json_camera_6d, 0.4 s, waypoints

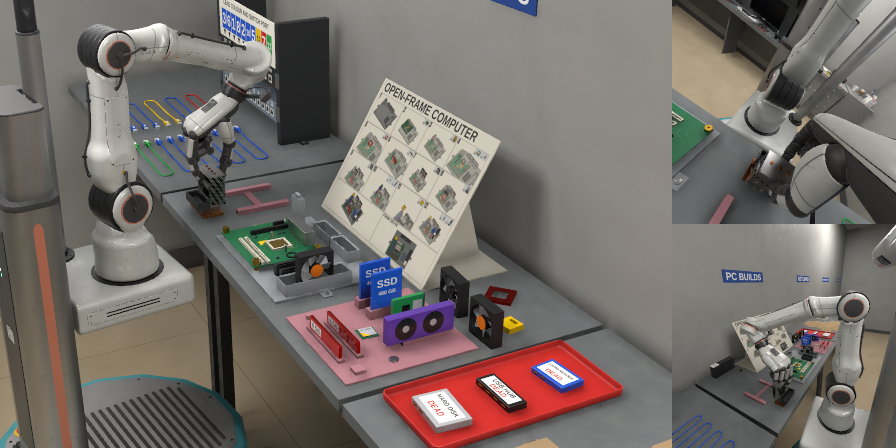R -311 -128 2603, 1 91 42, -90 19 -40, 21, tips 21 37 176, 22 94 178, 9 63 89, -14 61 79, -31 59 72. Base. Camera 1888, 0 -91 -42
{"arm": {"position": [-0.311, -0.128, 2.603], "rotation": [0.444, 0.368, -0.817, -0.896, 0.194, -0.400], "gripper": 0.021, "thumb": [0.021, 0.037, 0.176], "index": [0.022, 0.094, 0.178], "middle": [0.009, 0.063, 0.089], "ring": [-0.014, 0.061, 0.079], "little": [-0.031, 0.059, 0.072]}, "base": [0.000, 0.000, 0.000]}

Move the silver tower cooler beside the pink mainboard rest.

{"arm": {"position": [-0.314, -0.122, 2.606], "rotation": [0.443, 0.369, -0.817, -0.896, 0.192, -0.399], "gripper": 0.005, "thumb": [0.027, 0.077, 0.162], "index": [0.028, 0.055, 0.163], "middle": [0.009, 0.063, 0.089], "ring": [-0.015, 0.061, 0.079], "little": [-0.031, 0.059, 0.072]}, "base": [0.000, 0.000, 0.000]}
